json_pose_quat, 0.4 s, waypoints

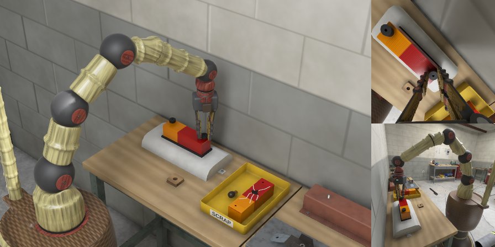R 665 -37 134, 0 0 -100, 82 -58 0, 24. Camera -635 -1318 1460, 56 60 -57, 73 -69 0
{"arm": {"position": [0.665, -0.037, 0.134], "rotation": [0.001, -0.888, -0.459, -0.001], "gripper": 0.024}}

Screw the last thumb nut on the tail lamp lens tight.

{"arm": {"position": [0.665, -0.036, 0.134], "rotation": [0.001, -0.981, -0.193, 0.000], "gripper": 0.039}}
